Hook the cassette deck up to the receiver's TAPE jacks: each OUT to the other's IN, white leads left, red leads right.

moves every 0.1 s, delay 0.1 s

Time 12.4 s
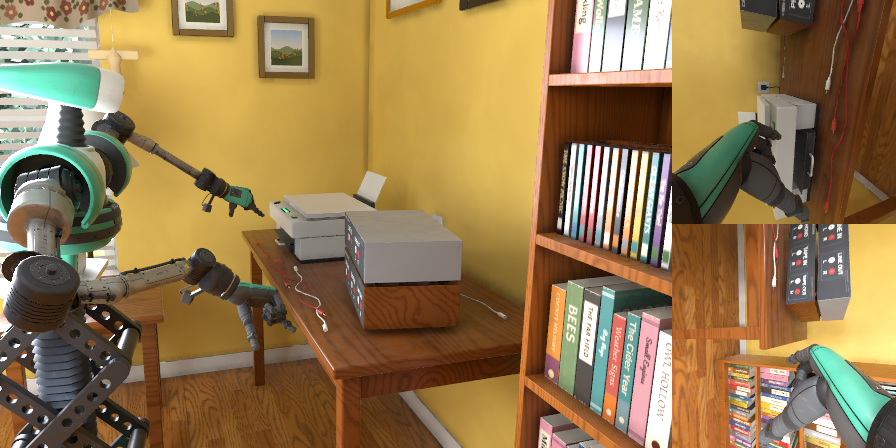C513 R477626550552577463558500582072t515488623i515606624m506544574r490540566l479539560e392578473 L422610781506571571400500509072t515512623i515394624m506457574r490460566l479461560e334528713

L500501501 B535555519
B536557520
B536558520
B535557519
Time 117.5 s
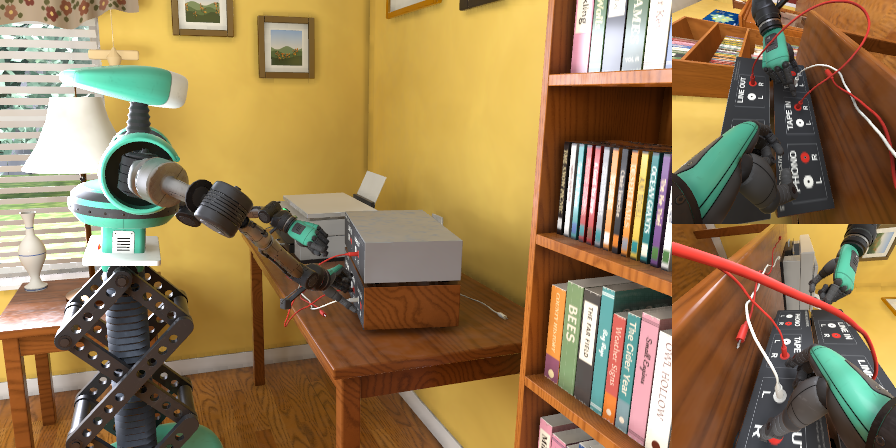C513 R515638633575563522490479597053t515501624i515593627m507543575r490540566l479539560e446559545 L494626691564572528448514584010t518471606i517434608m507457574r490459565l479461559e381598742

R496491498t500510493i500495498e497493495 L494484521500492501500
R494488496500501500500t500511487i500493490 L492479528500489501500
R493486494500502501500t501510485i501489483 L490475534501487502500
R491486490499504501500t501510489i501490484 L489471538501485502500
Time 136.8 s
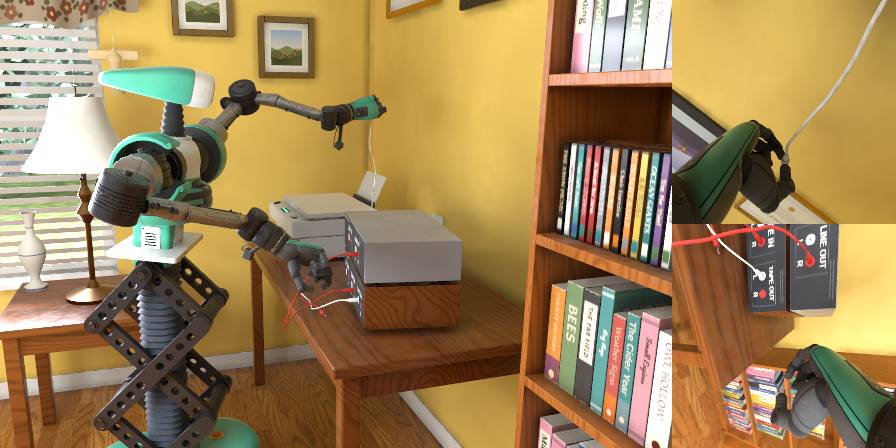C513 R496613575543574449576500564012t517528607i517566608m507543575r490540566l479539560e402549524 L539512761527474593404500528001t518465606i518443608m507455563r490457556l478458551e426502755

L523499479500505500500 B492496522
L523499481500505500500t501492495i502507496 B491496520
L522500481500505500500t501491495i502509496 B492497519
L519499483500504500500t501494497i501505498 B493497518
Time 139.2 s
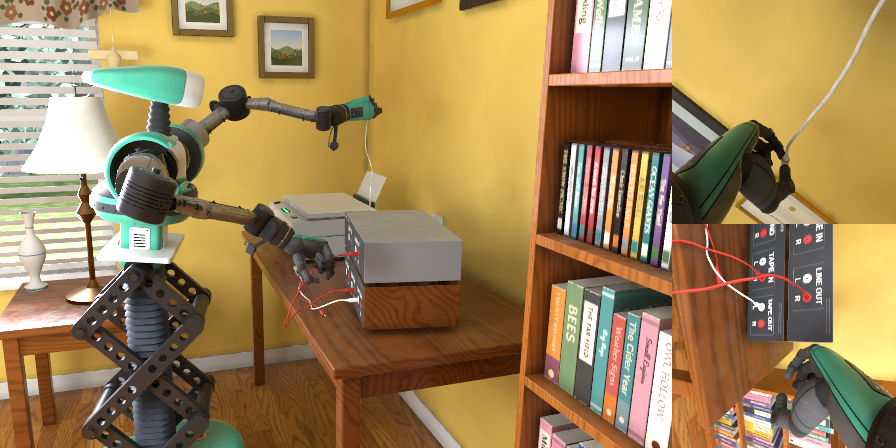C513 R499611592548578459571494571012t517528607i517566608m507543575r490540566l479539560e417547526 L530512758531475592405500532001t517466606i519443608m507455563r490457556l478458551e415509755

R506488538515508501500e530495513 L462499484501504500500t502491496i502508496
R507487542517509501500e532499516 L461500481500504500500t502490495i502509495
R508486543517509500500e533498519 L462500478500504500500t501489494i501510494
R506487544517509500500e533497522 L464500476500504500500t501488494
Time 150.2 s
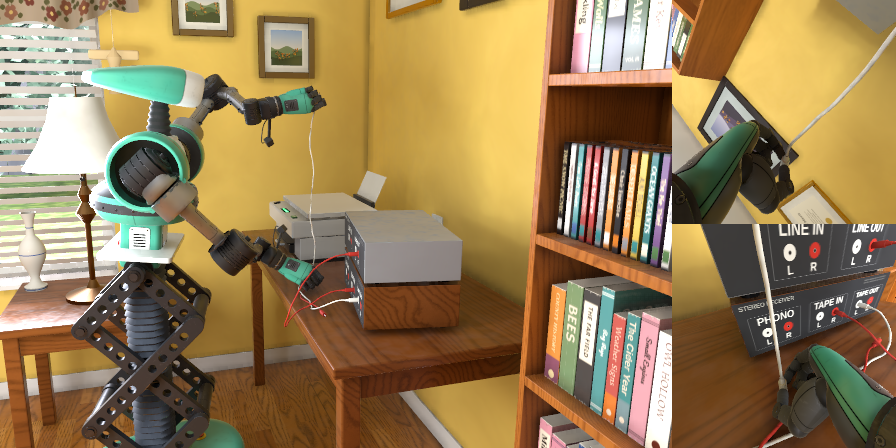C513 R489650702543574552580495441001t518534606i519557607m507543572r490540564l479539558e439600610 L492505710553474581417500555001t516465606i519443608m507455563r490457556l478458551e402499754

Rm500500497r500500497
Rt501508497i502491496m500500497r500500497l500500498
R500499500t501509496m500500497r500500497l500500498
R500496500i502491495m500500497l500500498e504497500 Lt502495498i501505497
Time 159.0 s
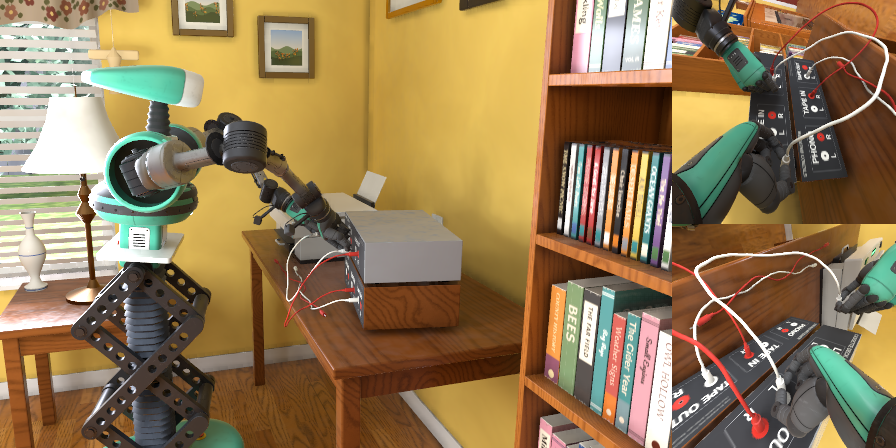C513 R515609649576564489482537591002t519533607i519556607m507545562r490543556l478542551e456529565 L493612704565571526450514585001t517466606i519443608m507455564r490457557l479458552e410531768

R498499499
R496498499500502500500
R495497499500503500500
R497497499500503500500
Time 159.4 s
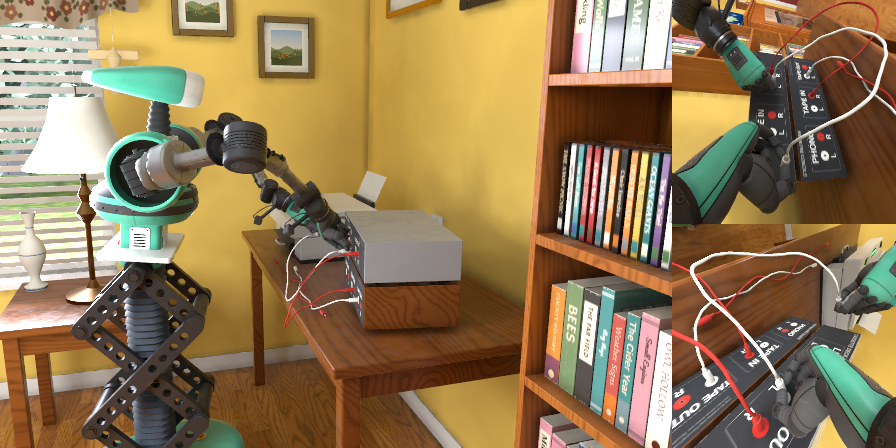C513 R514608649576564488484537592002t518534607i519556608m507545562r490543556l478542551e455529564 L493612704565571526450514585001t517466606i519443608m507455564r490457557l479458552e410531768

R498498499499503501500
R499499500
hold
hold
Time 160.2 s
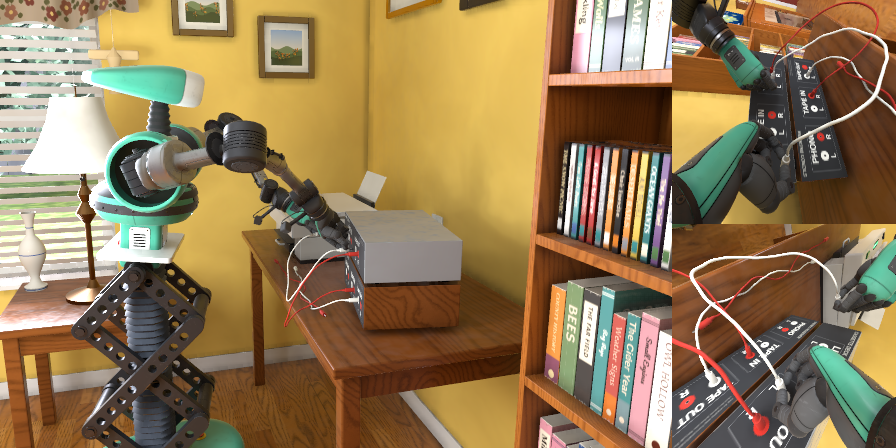C513 R514608649575564485486537592002t518534607i519556608m507545562r490543556l478542551e455528565 L493612704565571526450514585001t517466606i519443608m507455564r490457557l479458552e410531768

R500499500500503501500
R501499500500505502500
R501500501500506502500
R501500501500505502500
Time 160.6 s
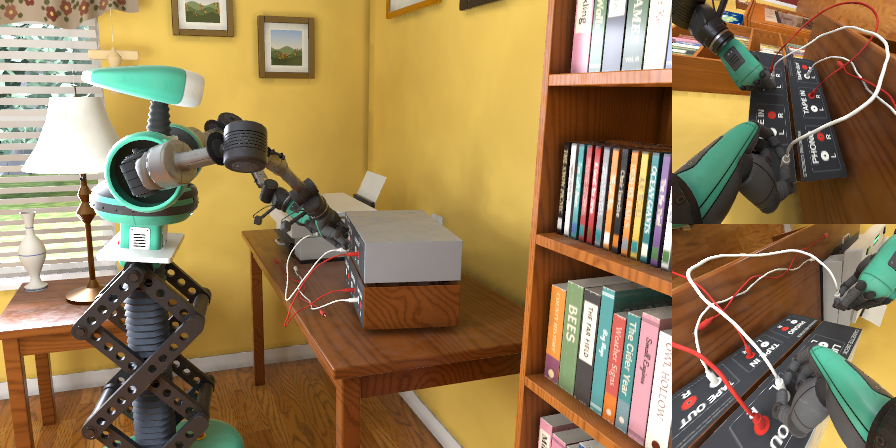C513 R514608649573566481490537592002t518534607i519556608m507545562r490543556l478542551e456528566 L493612704565571526450514585001t517466606i519443608m507455564r490457557l479458552e410531768

R502500501
R503500500
R503500500
R503500500
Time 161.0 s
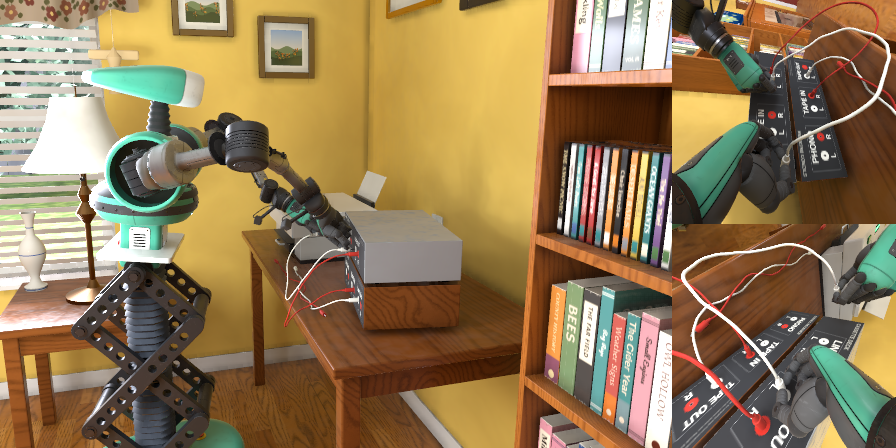C513 R515608649572567479492537592002t518534607i519556608m507545562r490543556l478542551e456529567 L493612704565571526450514585001t517466606i519443608m507455564r490457557l479458552e410531768

R503499500
R503499500
hold
R503500501
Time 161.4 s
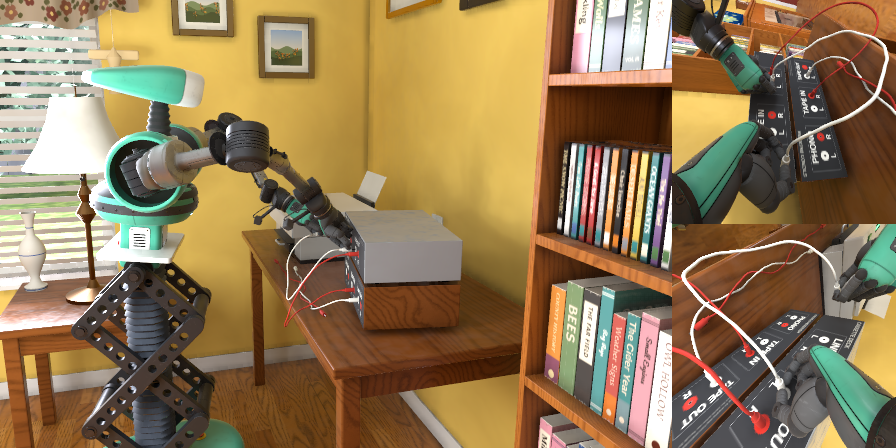C513 R516608649572567479492537593002t518534607i519555608m507545562r490543556l478542551e457529567 L493612704565571526450514585001t517466606i519443608m507455564r490457557l479458552e410531768

hold
hold
hold
hold
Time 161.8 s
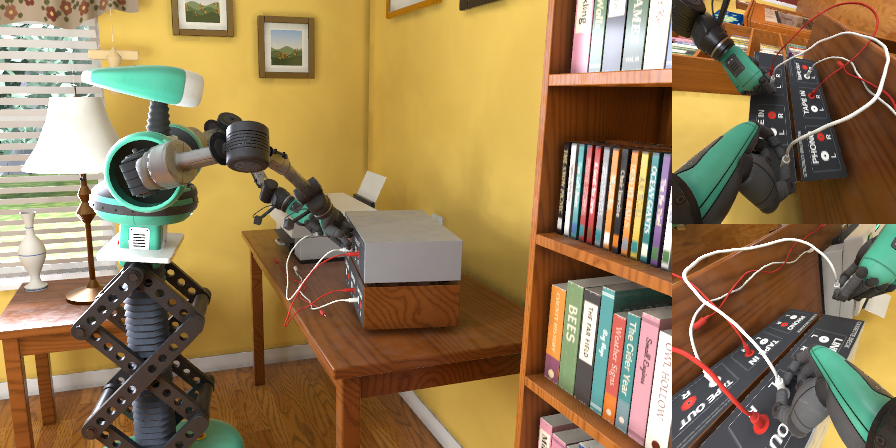C513 R516608649572567479492537593002t519534607i519555608m507545562r490543556l478542551e457529568 L493612704565571526450514585001t517466606i519443608m507455564r490457557l479458552e410531768

hold
R501500500500498501500t500512493i502490494m500499501l501500501
R502499500500496501500t501519488i503484489r500500501
R503499500500497501500t502523485i504480485
R505500500t502523485
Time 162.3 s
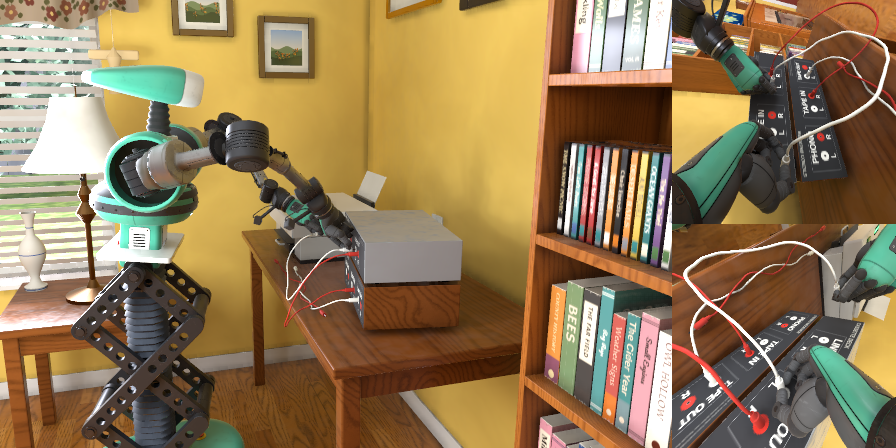C513 R516608649571568482489537592001t519534607i519556608m507544563r490543557l478542551e457528567 L493612703565571526450514585001t517466606i519443608m507455564r490457557l479458552e410531768

R507500500t502524484i504479484r500500499
R509500500m500501499l500500499 Lt501496498m500500501
R511500500
R513500499
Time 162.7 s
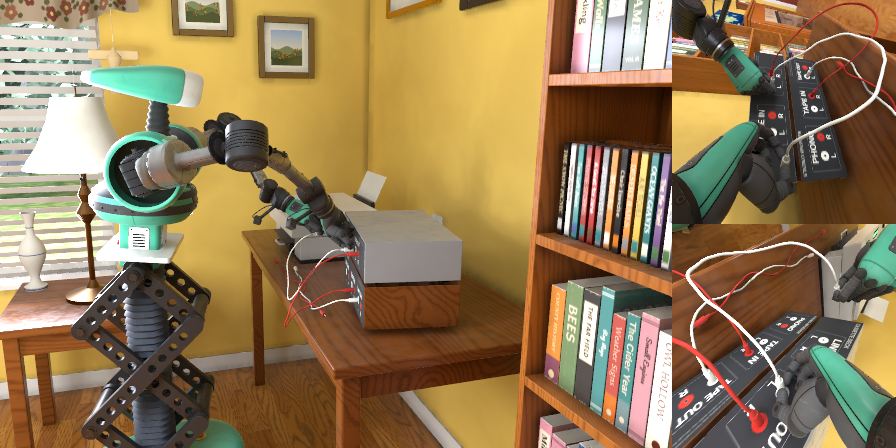C513 R517607649572567482488537592001t518534607i519555608m507545563r490543556l479542551e457528568 L492612704565571526450514585001t517466606i519443608m507455564r490457557l479458552e410531768

R515500499
R517500499
R517501499
R516501499500502502500
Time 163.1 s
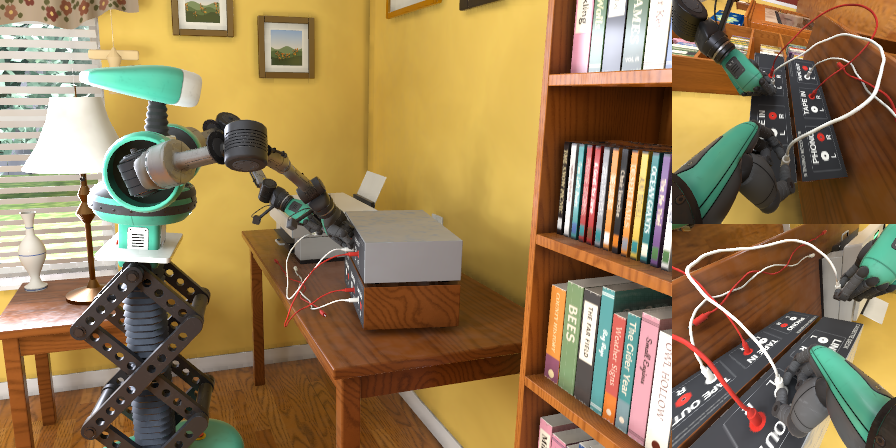C513 R518607649573566483487537592001t519534607i519555608m507545562r490543556l479542550e457529568 L492611703565571526450514585001t518466606i519443608m507455564r490457557l479458552e409531768

R512501499
R508501499
R506502499
R505502500
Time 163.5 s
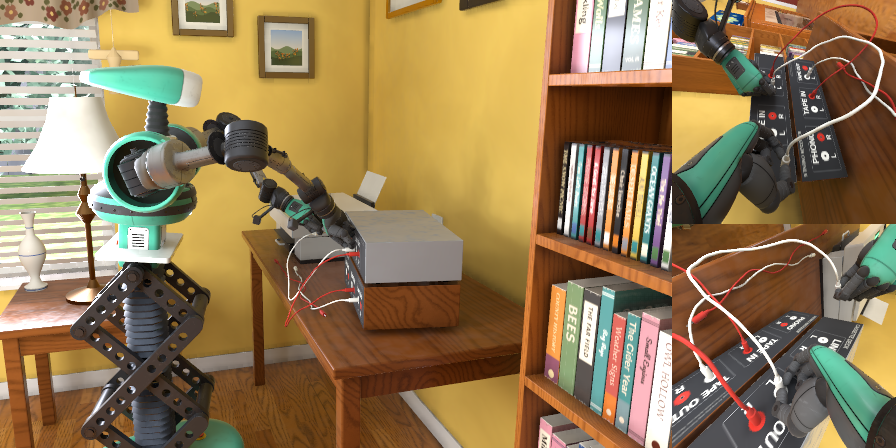C513 R518607649573566483487538592001t519534607i519555608m507545562r490543556l479541550e457529568 L492612703565571526450514585001t518466606i519443608m507455564r490457557l479458552e410531768

R504502500
Re501497505
hold
hold
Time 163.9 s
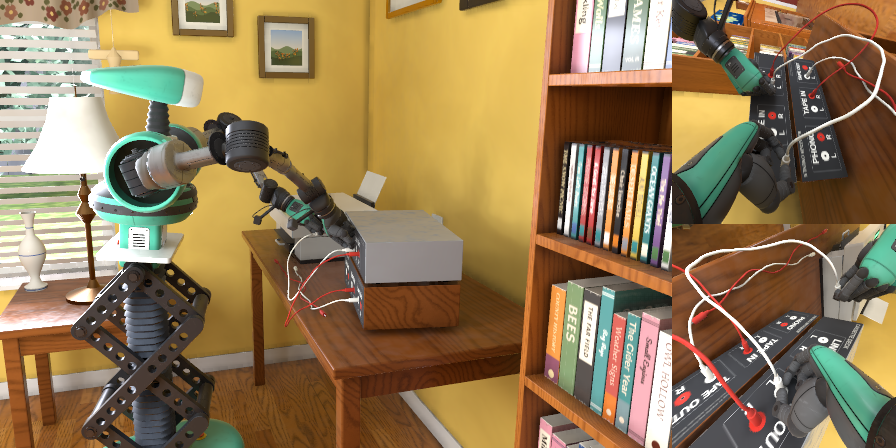C513 R518607649573566483488538592001t519534607i519555608m507545562r490543556l479541550e457528568 L493612703565571526450514585001t518466606i519443608m507455564r490457557l479458552e410531768

hold
hold
R503501500t501513493i503488493
R501500500t501500500i500499500
Rt500499500i500501500
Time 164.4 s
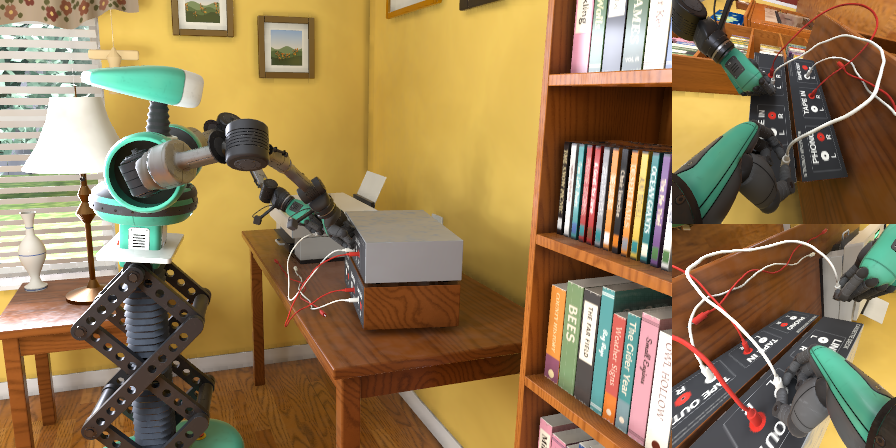C513 R518607649573566483488538592001t518534607i519555609m507545562r490543556l479541550e457528568 L493612704565571526450514585001t518466606i519443608m507455564r490457557l479458552e410531768

R500499500t500498500i500502500
R495499499t500497500i500503500
R491499499t500497500i499504500
R492500499t500493500i499510499m500499504r500498503l501499503
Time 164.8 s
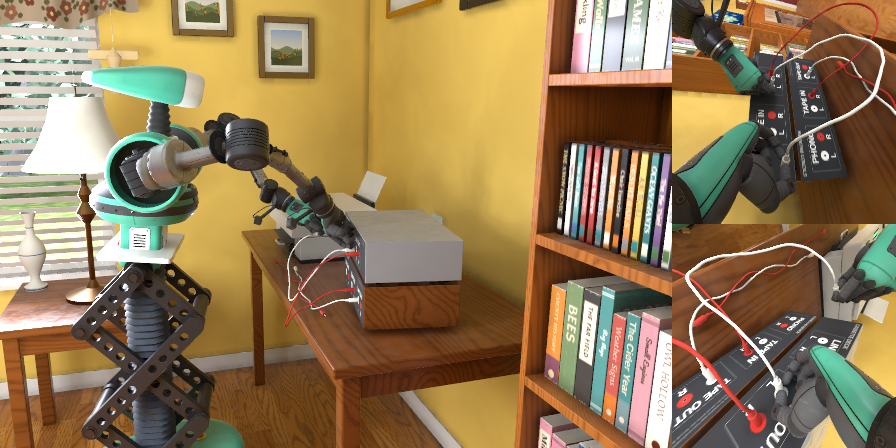C513 R516607649572567482488537592006t519531607i518558609m507545562r490543556l478542550e456528567 L493612704565571526450514585001t518466606i519443608m507455564r490457557l479458552e410531769

Rt499494499i499510499m500498507r500497504l500499503
Rt499497499m500498507r500498506l501498506
Rm499499507l500499503
hold
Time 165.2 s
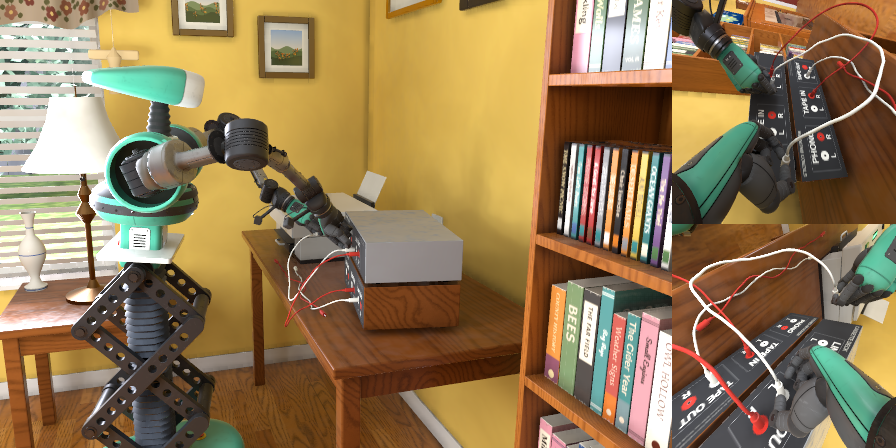C513 R515607649571568482488537592015t518526606i517567608m507543571r490540562l479539556e456527567 L493612704565571526450514585001t518466606i519443608m507455564r490457557l479458552e410531769

Rm500501503r500500502l500500502
Rr500500502
Rt500498504i499504506
Rt500488514i497515515l500500502
Rt499474517i497529516r500500501
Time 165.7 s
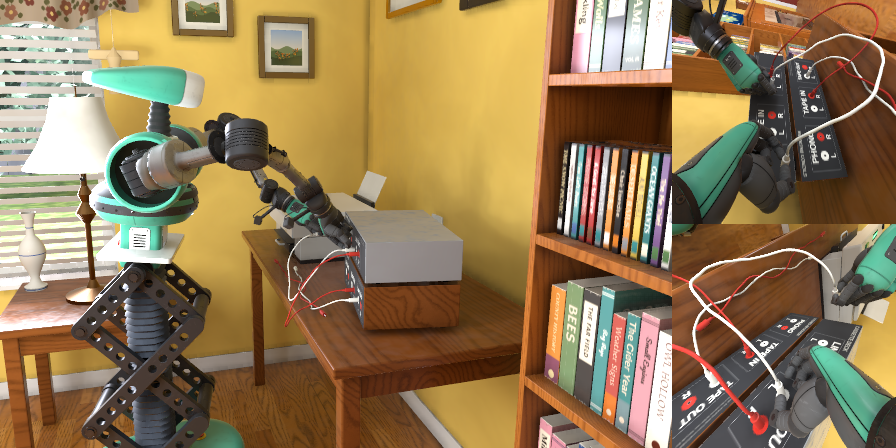C513 R515607649571568482488537592018t518524609i517571612m507544574r490540564l479539558e456527567 L493612704565571526450514585001t518466606i519443608m507455564r490457557l479458552e410531768

Rt500469512i499531508m500500501
Rt499475503r500500501
Rt499487499r500500501
Rt498495498
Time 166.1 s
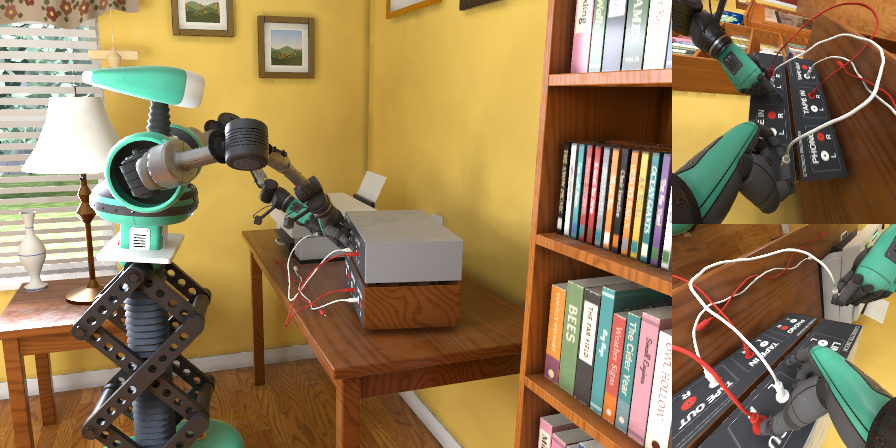C513 R515607649571568482488537592069t517491624i515605624m507544575r490540565l478539559e456527567 L493612704565571526450514585001t518466606i519443608m507455564r490457557l479458552e410531768

Ri501501500
Rt499506501i500497501
R498499500t500512501i500492501
R496499499t500516501i500489501
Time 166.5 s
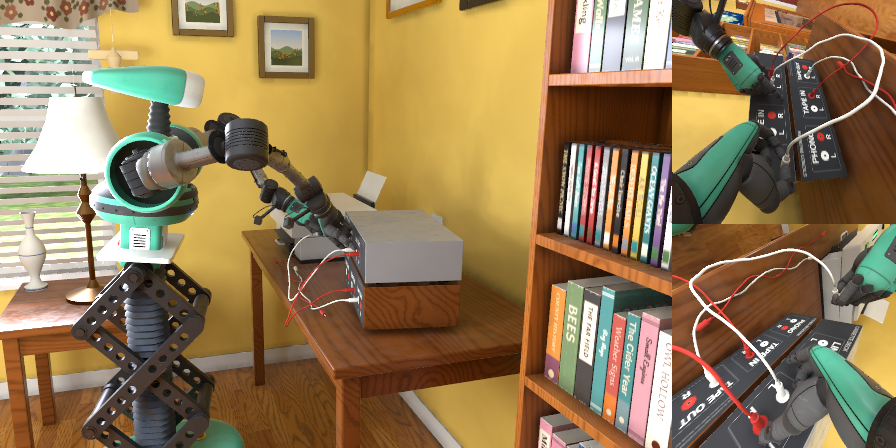C513 R515607649571568482488537592067t515492624i515603625m507544575r490540566l478539559e456527567 L493612704565571526450514585001t518466606i519443608m507455564r490457557l479458552e410531768

R495498499t500513500i500488500
R495498499t500513500i500488500
R495498499t500514500i500487500
R496498499t500515500i500487500
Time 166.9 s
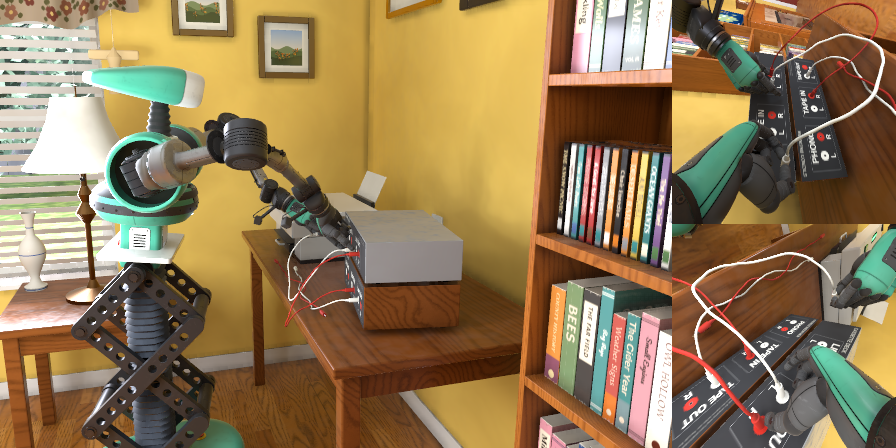C513 R513607649571568482488537592041t515510624i515587625m507544575r490540566l478539559e456527566 L493612704565571526450514585001t518466606i519443608m507455564r490457557l479458552e410531768

R498499499t500511500i500488500
Rt500509500i500488500
Rt500499500i500497500
Rt501514496i502484496m500500498r500500498l501500499
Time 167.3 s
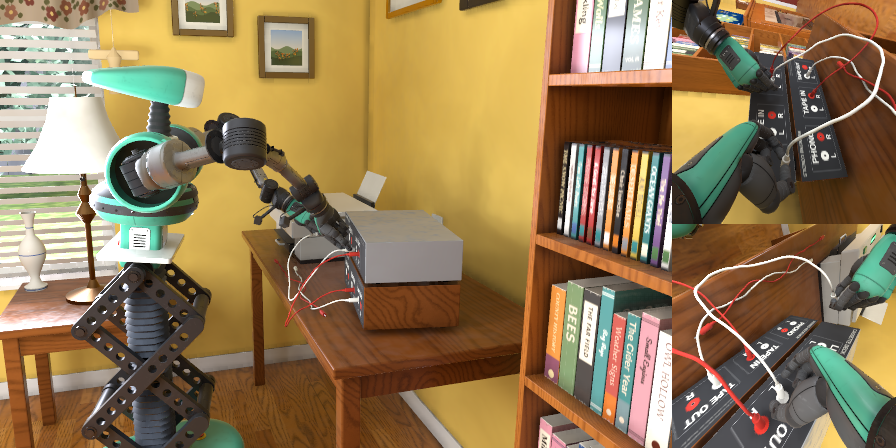C513 R512606648571568482488537592019t515524624i515571625m507544575r490540566l478539559e455527565 L493612704565571526450514585001t518466606i519443608m507455564r490457557l479458552e410531768

Rt500502500i500496500m499500500r500500501l501500500
Rt499501501r500500501
Rt500504499i500496499m500499500r499500500
Rt502524492i503477492m500500497r500500497l500500498
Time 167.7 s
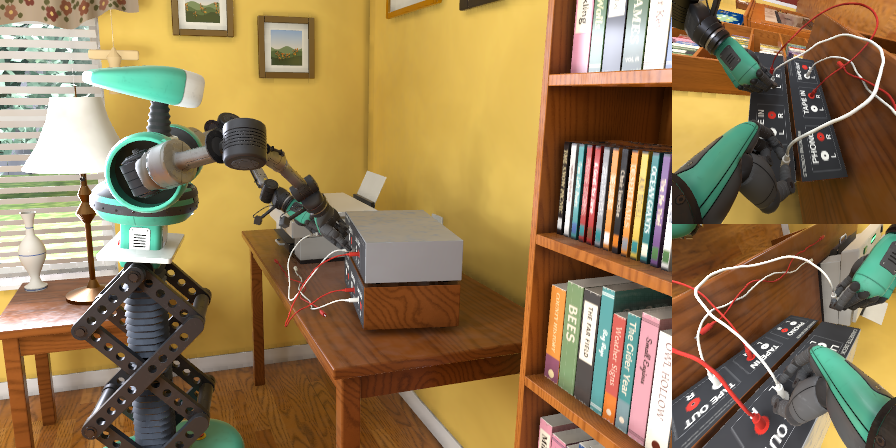C513 R512606648571568482488537592011t515528624i516565625m506544574r490540566l479539559e455527565 L493612704565571526450514585001t518466606i519443608m507455564r490457557l479458552e410531768

Rt500503500i500498500m501500500r500500499l500500501
Rt500492503i499509503m500500501r500500501
Rt500490503i499511503m500500502
Ri499506501
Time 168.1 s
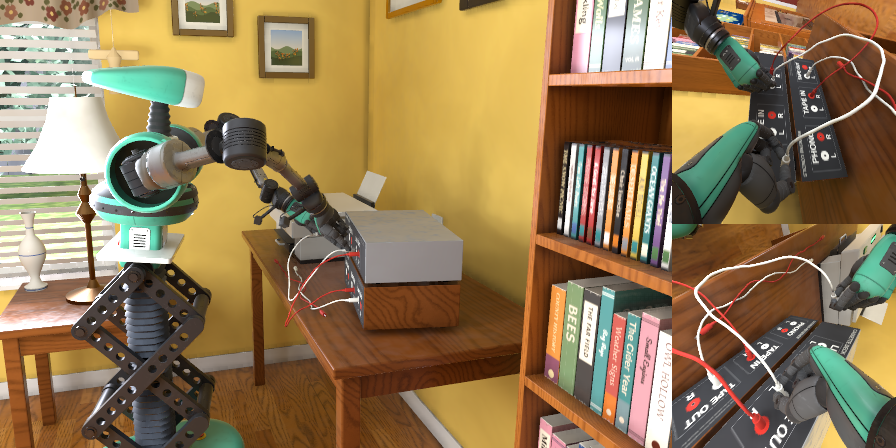C513 R512606648571568482488537592011t515528625i515566625m506543574r490540566l479539560e455527565 L493612704565571526450514585001t518466606i519443608m507455564r490457557l479458552e410531768

Rt500498500i500501500
Ri500499500
Rt500501500
Rt500501500
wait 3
Rt500506500i500494500
R499499499
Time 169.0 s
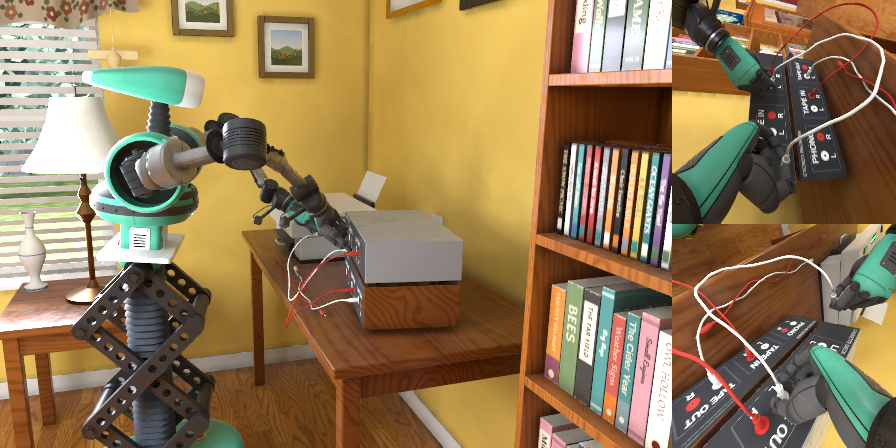C513 R512606648571568482488537592011t515528625i515565626m506543574r490540566l479539560e455527565 L493612704565571526450514585001t518466606i519443608m507455564r490457557l479458552e410531768

Rt499506500i500493500
Rt500506500i501493500
Rt500506500i501493500
Rt500502499i500497499
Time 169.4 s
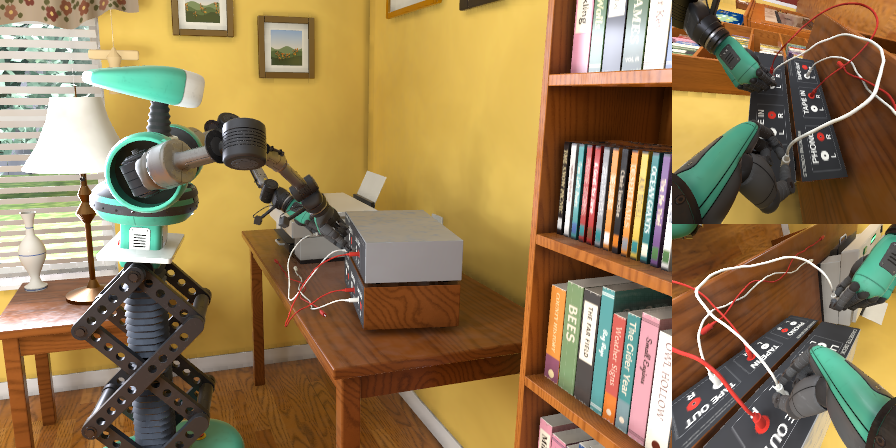C513 R512606648571568482488537592002t515534625i516559626m506543574r490540566l479539560e455527565 L493612704565571526450514585001t518466606i519443608m507455564r490457557l479458552e410531768

Rt502517494i503483493m500500499r500500499l500500498
R500500500t504532485i507469483m500500497r500500497
Rt506541476i509460474l501500497
Ri509461475m500500497r500500497
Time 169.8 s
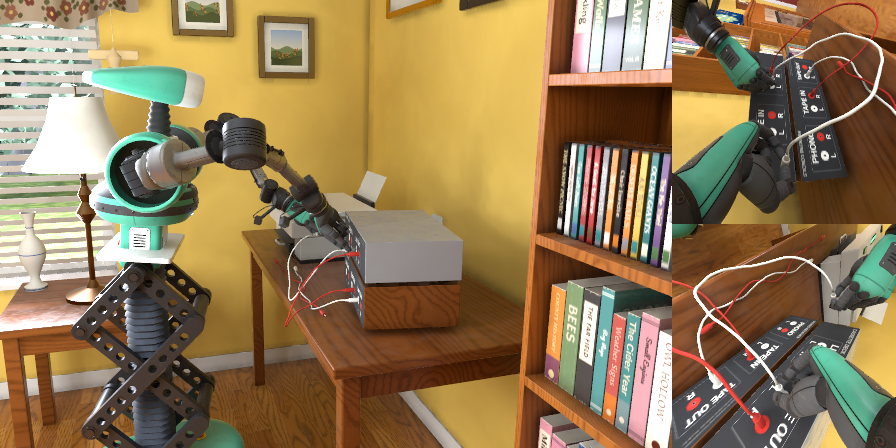C513 R512606648571568482488537592000t515536624i516556625m506544572r490540564l479539558e455527565 L493612704565571526450514585001t518466606i519443608m507455564r490457557l479458552e410531769

Rt506541477m500500497r500500497l501500497
Rt506540477m500500497r500500497
Ri509460474m500500497r500500497l500500498
Rm500500497r500501497l500500498
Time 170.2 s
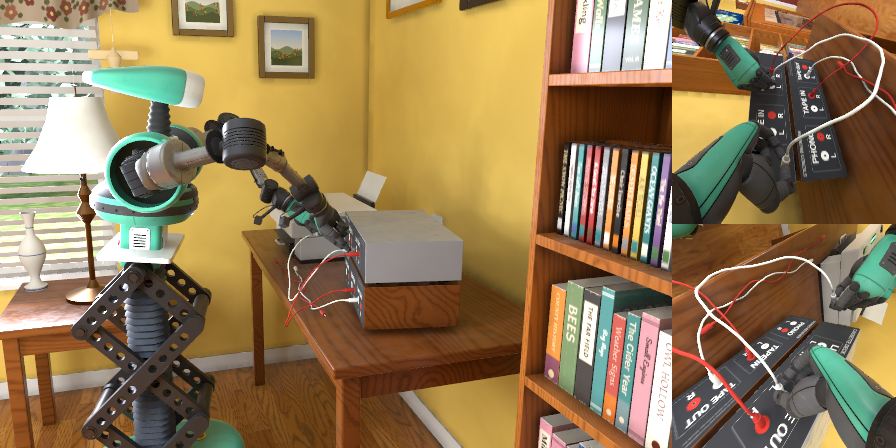C513 R512606648571568482488537592000t515537624i516557626m506544567r490540559l479540554e455527565 L493612704565571526450514585001t518466606i519443608m507455564r490457557l479458552e410531768

hold
Rm500500497r500501498l500501498
hold
Rm500500497r500501498l500501498
R500500500
R502499499
R503499499m500501499r499502499l500501499
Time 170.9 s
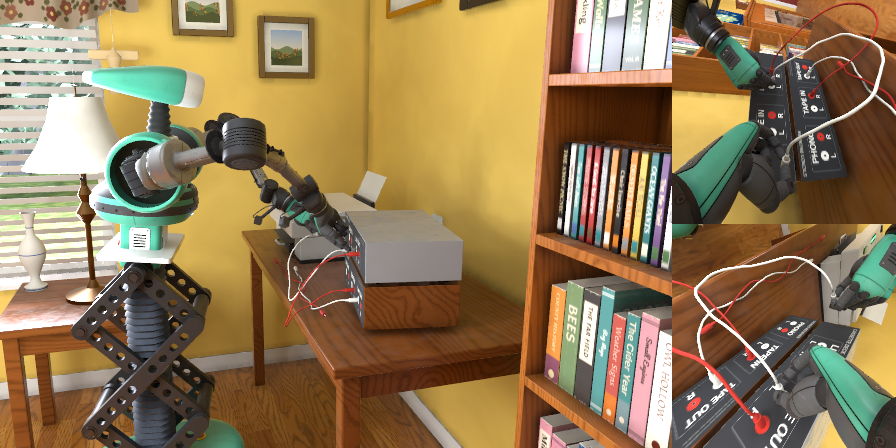C513 R512606648571568482488537592000t515537624i516557626m507544563r490541556l478541551e455527565 L493612704565571526450514585001t518466606i519443608m507455564r490457557l479458552e410531768

R506499498
R508499498
R510499499
R512499499
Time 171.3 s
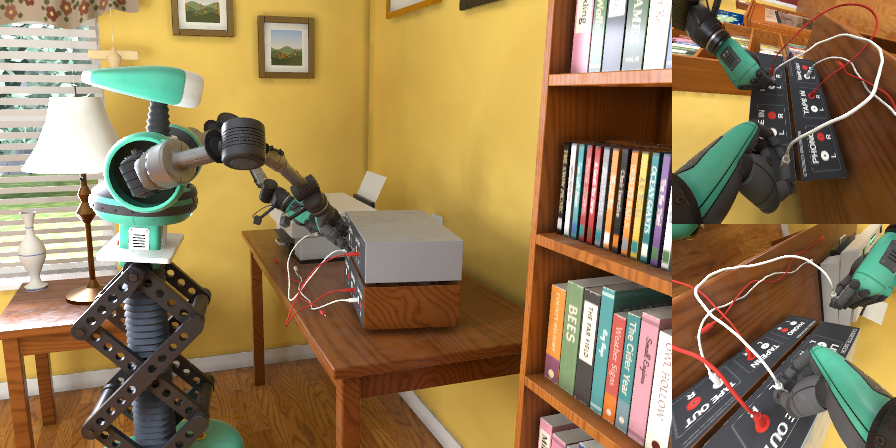C513 R513606648571568482487537592000t517538624i516557626m507545563r490543556l478542551e455527565 L492612704565571526450514585001t518466606i519443608m507455564r490457557l479458552e409531769

R513500499
R513500499t504538478
hold
R508500498
